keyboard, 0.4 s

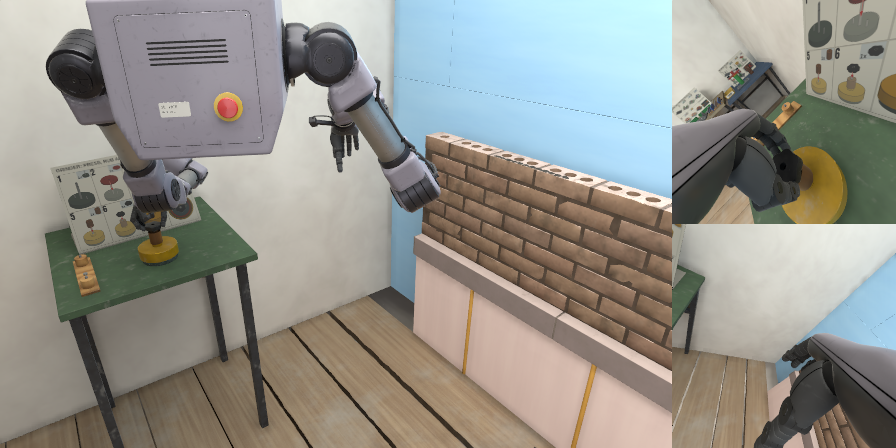R -7 448 1336, 1 100 4, -2 -4 100, 96, tips 15 -12 123, 26 105 124, 5 106 125, -16 106 122, -40 102 103. L -598 638 1349, 0 100 0, 95 0 32, 41, tips 13 -19 124, 23 -74 125, 5 -76 124, -11 -40 61, -27 -38 55. Base. Camera 1607, -2 44 90, 100 4 0

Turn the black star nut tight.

L> d2 e45 x15 ring 0 -1 -3 little 0 -1 -2
